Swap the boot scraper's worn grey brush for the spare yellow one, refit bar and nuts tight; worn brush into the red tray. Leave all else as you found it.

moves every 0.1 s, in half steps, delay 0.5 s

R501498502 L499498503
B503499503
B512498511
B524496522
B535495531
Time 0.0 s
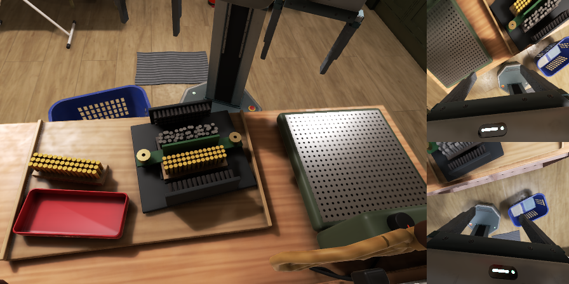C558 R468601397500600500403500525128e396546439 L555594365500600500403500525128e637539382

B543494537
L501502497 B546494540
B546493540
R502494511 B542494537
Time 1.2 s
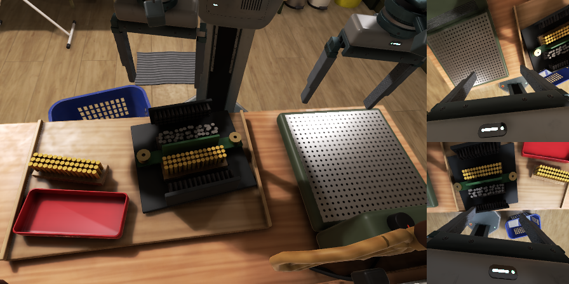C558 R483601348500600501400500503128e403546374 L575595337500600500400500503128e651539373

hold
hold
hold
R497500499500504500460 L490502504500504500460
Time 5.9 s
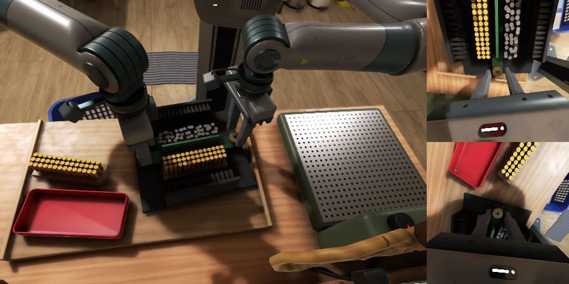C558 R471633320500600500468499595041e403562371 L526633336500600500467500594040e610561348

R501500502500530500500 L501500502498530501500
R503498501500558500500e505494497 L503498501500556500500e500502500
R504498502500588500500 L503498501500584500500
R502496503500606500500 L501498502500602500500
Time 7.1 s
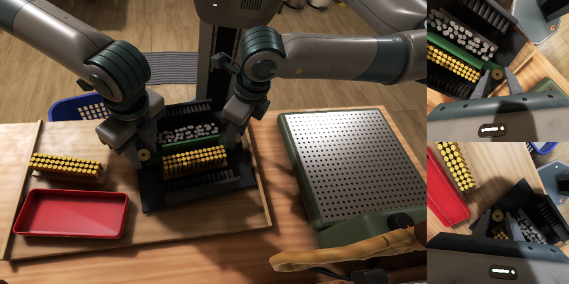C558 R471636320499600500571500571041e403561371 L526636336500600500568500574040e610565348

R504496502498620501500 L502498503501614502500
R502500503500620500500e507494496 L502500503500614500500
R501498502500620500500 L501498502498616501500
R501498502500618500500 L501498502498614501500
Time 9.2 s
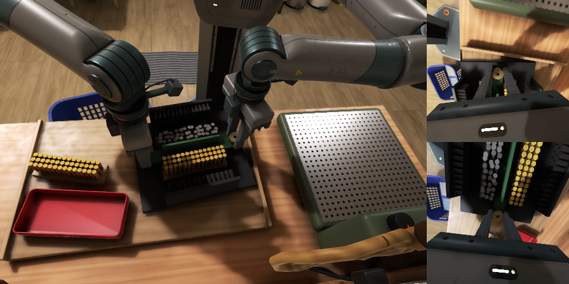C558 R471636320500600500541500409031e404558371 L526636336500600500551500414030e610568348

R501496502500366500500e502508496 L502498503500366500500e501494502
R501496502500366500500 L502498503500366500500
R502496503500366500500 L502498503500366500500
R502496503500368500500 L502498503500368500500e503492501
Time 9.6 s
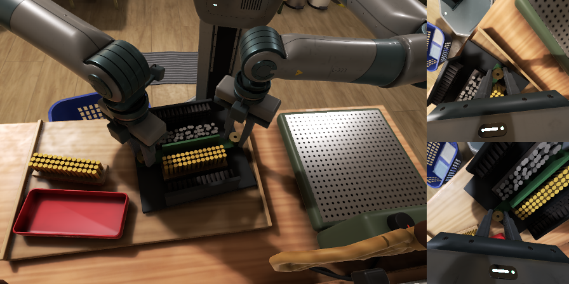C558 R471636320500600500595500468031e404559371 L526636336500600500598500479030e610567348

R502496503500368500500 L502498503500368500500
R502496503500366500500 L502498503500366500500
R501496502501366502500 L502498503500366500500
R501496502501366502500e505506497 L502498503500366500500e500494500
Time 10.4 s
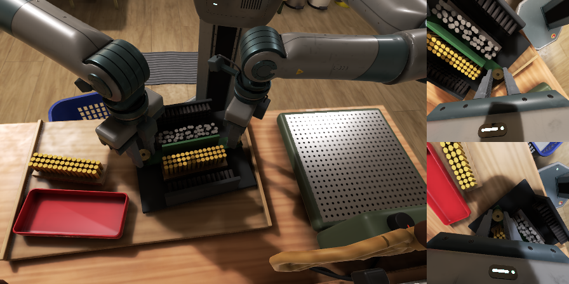C558 R471636320500600500524500597031e403563371 L526635336500600500513500599030e610565348

R502496503501366502500e507504496 L503498505500366500500e500492500
R502496503501368502500 L503498505500368500500
R501496502500368500500 L503498505500368500500e496488500
R501496502500366500500 L503498505500368500500
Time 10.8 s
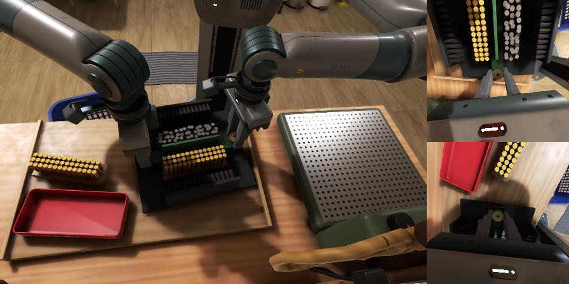C558 R471636320500600500455500589031e403564371 L526635336500600500444500583030e610562348

R501496502500370500500 L503498505500370500500
R501496502500388500500 L503498505500386500500e498492501
R501496502500412500500 L503498505501410502500
R501496502500446500500 L503498505501446502500
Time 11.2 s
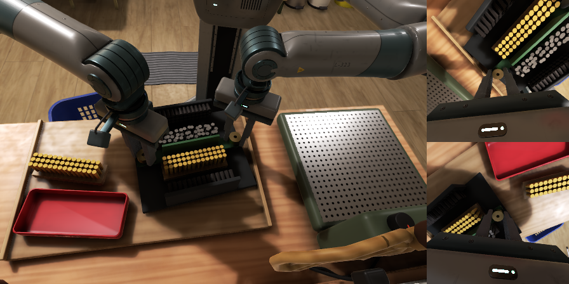C558 R471635320500600500404500527031e403565371 L526635336500600500401500515030e610560348

R502496503500474500500
hold
hold
L502498503500500500500
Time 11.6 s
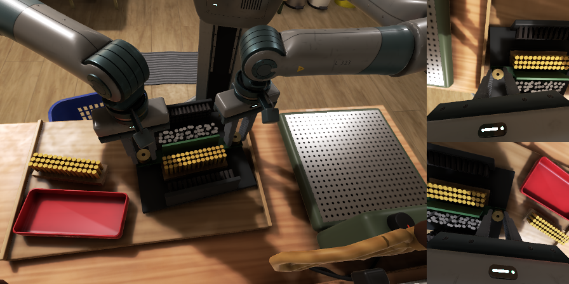C558 R471635320500600500411500454031e403566371 L526635336500600499418500443030e610558349

hold
hold
hold
hold
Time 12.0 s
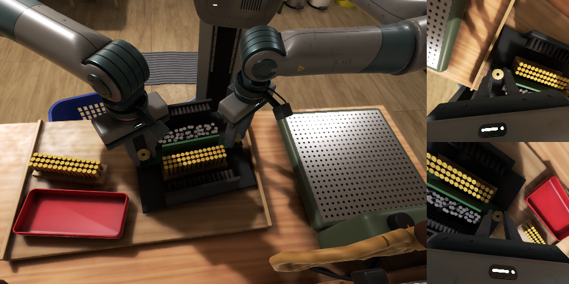C558 R471635320500600500421500439031e403566371 L526635336500600500429500430030e610558349

hold
hold
hold
R502496503500500500510 L502498503500500500511
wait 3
R501498502500518500500e505494497 L501498502500516500500
R501498502498548501500 L501498502500544500500
R501498502498584501500 L502498503500576500500e502508499
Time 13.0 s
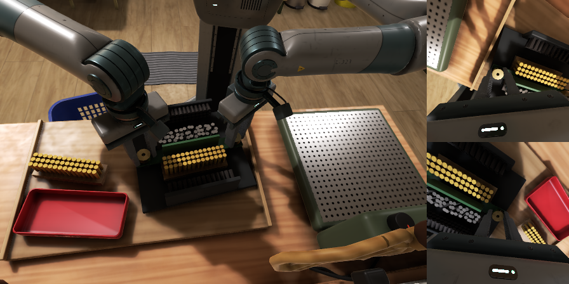C558 R471635320500600500421500439041e403566371 L526635336500600500429500430041e610558349

R502498503500610500500 L502498503500602500500
R502496503500626500500 L502498503500616500500
R501496502500632500500e505494497 L501498502500622500500e499512498
R501498502500634500500 L501498502500622500500
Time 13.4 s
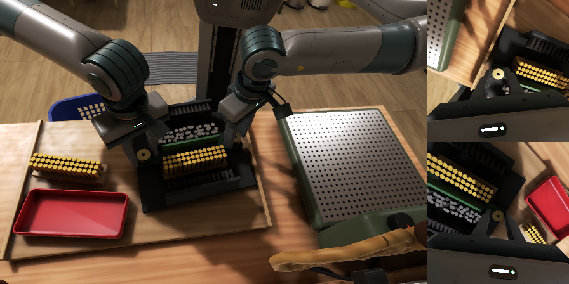C558 R471635320500600500417500444041e403565371 L526635336500600500425500434041e610558349

R501498502500634500500 L501498502500622500500
R502498503500634500500 L501498502500622500500
R501498502500634500500e505492497 L501498502500624500500e502512499
R501498502500634500500 L501498502500624500500
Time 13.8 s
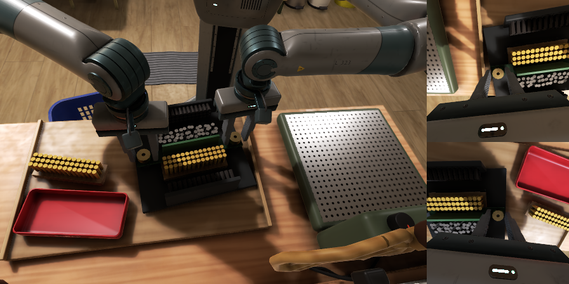C558 R471635320500600500402500518041e403565371 L526635337500600500400500500041e610560348

R501498502500634500500 L502498503500624500500
R502498503498634501500 L502498503500622500500e502512499
R502498503498634501500 L501500502498622501500
R504496502498634501500e507494496 L503500501498622501500
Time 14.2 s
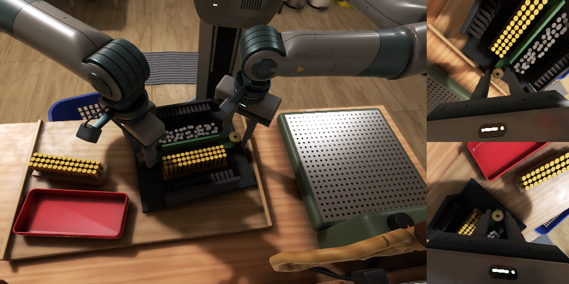C558 R471635320500600500447500585041e403563371 L526635336500600500427500569041e610562348

R503496501500634500500 L501498502500624500500
R501496502500634500500e503492498 L501498502500624500500e500508500
R501498502500634500500 L501498502500624500500
R502498503498634501500 L502498503500622500500
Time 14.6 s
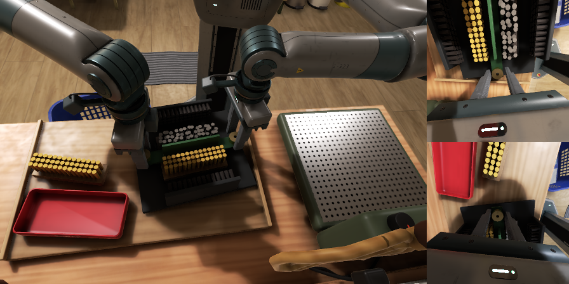C558 R471635320499600500527500596041e403562371 L526635336500600500495500600041e610564348

R502498503498634501500e503488501 L502498503500622500500
R502498503498634501500 L502498503498622501500e497506499
R501498502500634500500 L501498502498624501500
R501498502500634500500 L501498502500624500500
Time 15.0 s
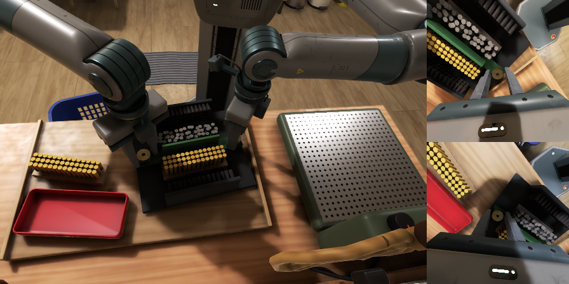C558 R471635320500600501584500554041e403561371 L526635336500600500558500581041e610565348

R501498502498636501500 L501498502500622500500
R501498502498636501500 L501498502500622500500e497508499
R502498503498634501500e507492496 L502498503500622500500
R502496503500622500500 L502498503500614500500
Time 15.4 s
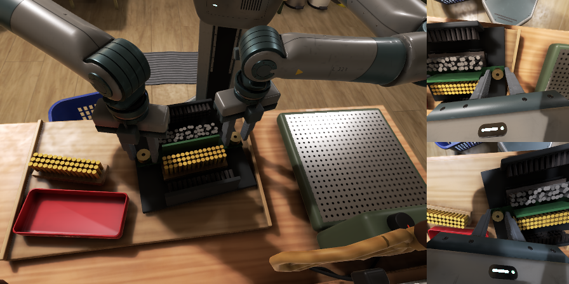C558 R471635320500600500593500464041e404558371 L526635336500600500600500509041e611566348

R503496501500602500500 L502498503500596500500
R501500502500572500500 L501500502501566502500
R501500502500540500500 L503498501501534502500
L503498501500512500500
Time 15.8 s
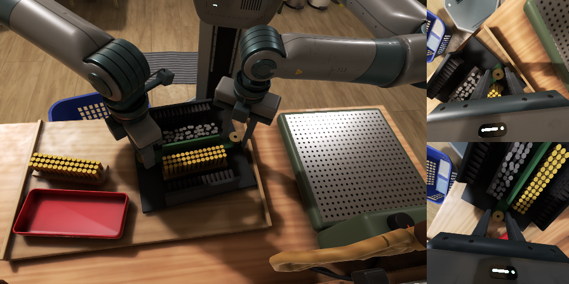C558 R471635320500600500545500411041e404557371 L526635336500600500584500446041e610568348

hold
R502496503500500500460 L501498502498500501460
hold
L501498502
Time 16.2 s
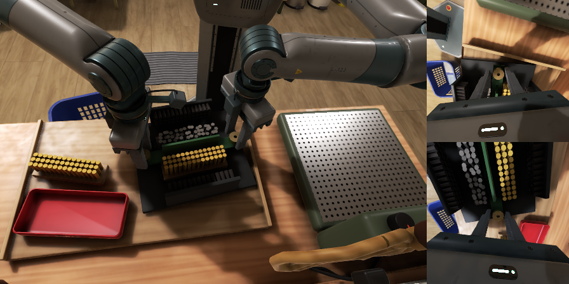C558 R471635320500600500488500401041e404556371 L526635336500600500544500410041e611568348

L502498503500500500500
R502498503500482500500 L502498503500482500500
R502498503500450500500e505500497 L501498502500452500500
R502496503500416500500 L501498502500418500500
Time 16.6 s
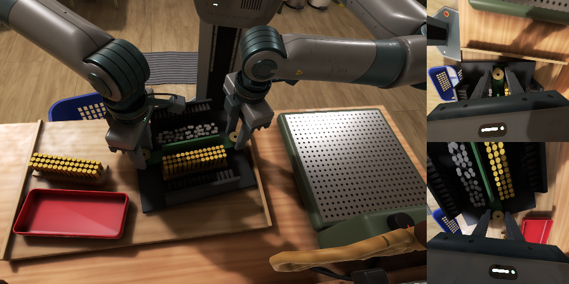C558 R471635320500600500484500401031e404556371 L526635336500600500541500409030e611568348

R502496503500390500500 L501498502500390500500e500494500
R502496503500376500500 L501498502500376500500
R502496503500368500500 L501498502500368500500
R502496503500366500500 L501498502500366500500
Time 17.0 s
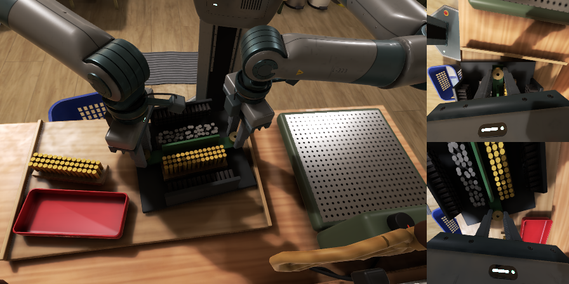C558 R471635320500600500496500400031e404556371 L526635336500600500551500414030e611568348

R502496503500364500500 L501498502500366500500e498490501
R502496503500366500500e504512495 L501498502500366500500
R502496503500366500500 L504498502500366500500
R502496503500366500500 L502498503500366500500
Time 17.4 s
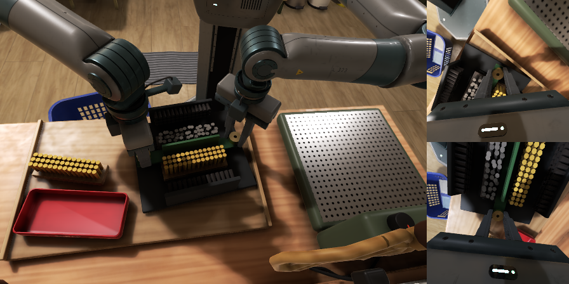C558 R471635320500600500554500416031e404557371 L526635336500600500591500460030e611567348

R502496503500366500500 L502498503500366500500
R502496503500366500500e503506498 L502498503500366500500
R502496503501366502500 L502498503500366500500
R502496503501366502500 L502498503500366500500e496490500
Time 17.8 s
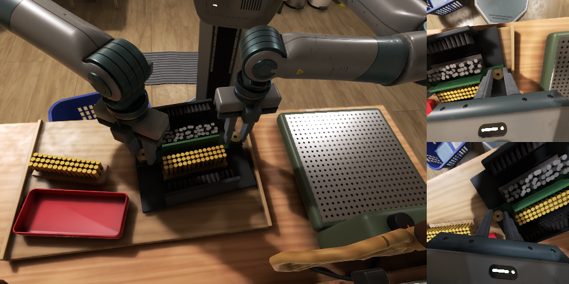C558 R471635320500600500600500494031e403560371 L526635336500600500587500550029e611565348

R502496503501366502500 L502498503500366500500
R502496503500366500500 L502498503500366500500
R502496503500366500500 L502498503500366500500
R502496503500366500500e504506495 L502498503500366500500e496492500
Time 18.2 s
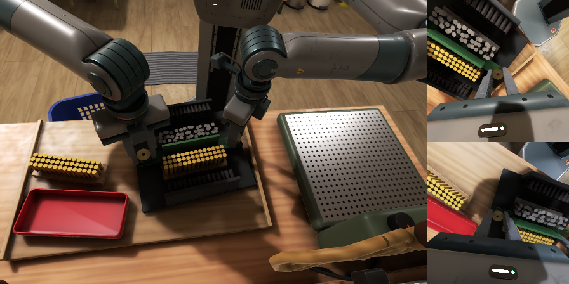C558 R471635320500600500572500570031e403561371 L526635336500600500522500598028e611565348

R502496503500366500500 L502498503500366500500
R502496503500366500500 L502498503500366500500
R502496503500366500500 L502498503500366500500e498488501
R502496503500366500500 L502498503501366502500
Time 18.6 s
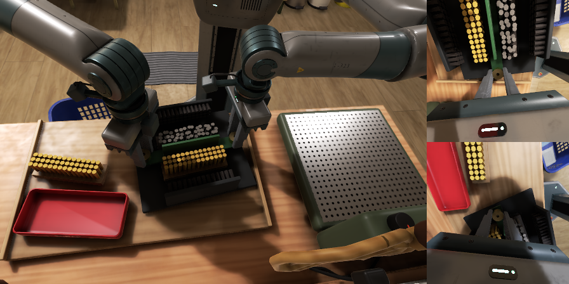C558 R471635320500600500507500600031e403563371 L526635336500600500451500587028e610563348

R501496502500366500500 L502498503501368502500
R501496502500366500500e503502498 L502498503500368500500
R501496502500366500500 L502498503500366500500e498488501
R502496503500378500500 L502498503500376500500
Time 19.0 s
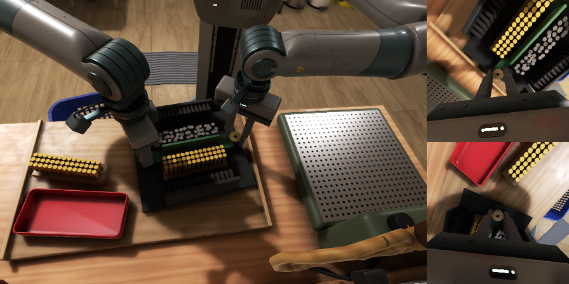C558 R471635320500600500424500565031e403564371 L526635336500600500401500513028e610560348

R502496503500398500500 L502498503500396500500
R502496503500428500500 L502498503500428500500
R502496503500462500500 L502498503500462500500
hold
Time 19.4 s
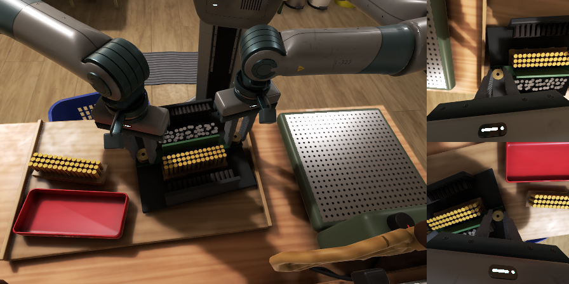C558 R471635320500600500401500488031e403564371 L526635336500600500423500436028e610558349

hold
hold
R502496503500500500510 L502498503500500500512
hold
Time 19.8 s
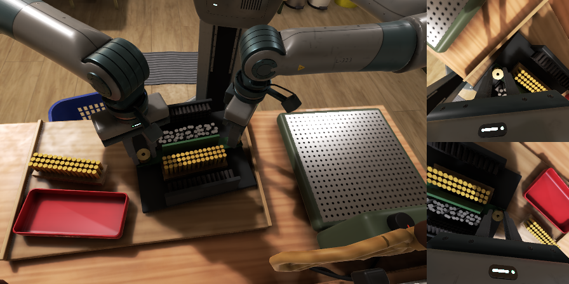C558 R471635320500600500418500443031e403565371 L526635336500600500462500407028e610556349

hold
hold
R503500501500504500500 L501498502500506500500
R503500501500532500500 L501498502500532500500
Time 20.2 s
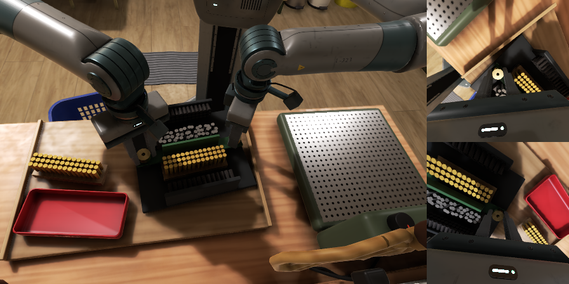C558 R471635320500600500419500441031e403565371 L526635336500600500465500406030e610556349

R501498502498564501500 L501498502501564502500e502508499
R501498502498598501500 L501498502501598502500
R501496502500618500500 L502498503498618501500
R501498502500630500500 L502498503498630501500e502514499
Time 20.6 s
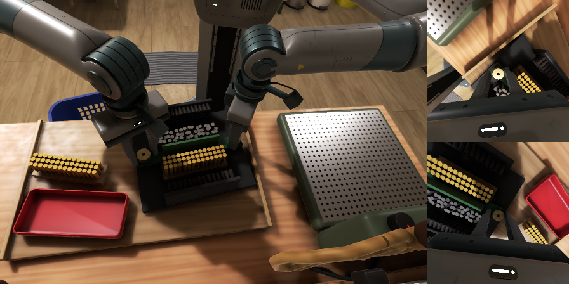C558 R471635320500600500419500441041e403565371 L526635336500600500464500407040e610556349

R501498502500634500500e507494496 L502498503500632500500
R502498503500634500500 L503498501500634500500
R502496503500634500500 L501498502500634500500
R502498503500634500500 L501500502500634500500
